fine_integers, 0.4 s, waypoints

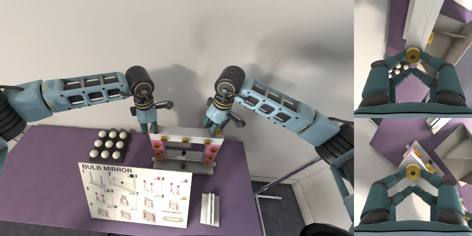R 454 -158 1063, 0 0 -100, -61 79 0, 22, tips 18 -19 131, 19 20 131, -19 5 126, -19 -6 127. L 466 85 1061, 0 0 -100, -99 -14 0, 21, tips 19 19 131, 19 -19 132, -19 -6 127, -19 5 127. Base. Head -2 52. Camera 132 -3 1547, 61 -3 -79, -4 -100 0
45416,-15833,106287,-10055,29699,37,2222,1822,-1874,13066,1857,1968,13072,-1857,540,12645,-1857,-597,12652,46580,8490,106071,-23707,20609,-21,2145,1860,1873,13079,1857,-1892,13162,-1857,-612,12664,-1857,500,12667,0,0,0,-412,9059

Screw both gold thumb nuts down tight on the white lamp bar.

45579,-17903,106210,5693,30867,18,764,1863,-244,12471,1857,-649,11884,-1857,-513,12103,-1857,427,12106,48183,7930,106106,-10873,29429,-55,689,1835,72,12383,1857,864,11910,-1857,556,12031,-1857,-651,12036,-4,2,-1,-410,9059
